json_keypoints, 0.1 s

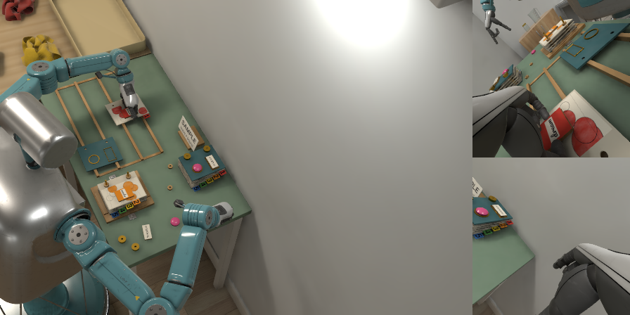R 468 -413 175, 0 0 -100, 100 -9 0, 72, tips 15 -12 123, 16 106 124, 6 44 74. L 609 204 15, 0 0 -100, 23 97 0, 23, tips 16 -20 107, 17 -73 107, 6 -43 65. Base. Camera -159 -864 1665, 47 33 -82, 70 -70 12
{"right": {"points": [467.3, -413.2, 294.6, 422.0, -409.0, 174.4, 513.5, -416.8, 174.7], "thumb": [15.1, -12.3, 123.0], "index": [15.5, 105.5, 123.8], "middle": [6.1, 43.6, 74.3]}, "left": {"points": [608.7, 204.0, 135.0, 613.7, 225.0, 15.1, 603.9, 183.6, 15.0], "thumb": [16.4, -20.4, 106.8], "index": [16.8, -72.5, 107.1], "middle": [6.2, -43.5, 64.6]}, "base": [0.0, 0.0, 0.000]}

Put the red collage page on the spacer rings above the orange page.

{"right": {"points": [467.1, -413.3, 295.0, 422.0, -409.0, 174.8, 513.1, -416.9, 175.1], "thumb": [15.0, -12.0, 123.1], "index": [15.7, 105.6, 124.2], "middle": [6.2, 43.6, 74.1]}, "left": {"points": [608.6, 204.1, 159.6, 612.1, 217.8, 39.6, 605.6, 190.7, 39.6], "thumb": [17.2, -32.4, 103.3], "index": [18.6, -60.8, 102.9], "middle": [6.2, -44.5, 63.0]}, "base": [0.0, -0.1, 0.000]}
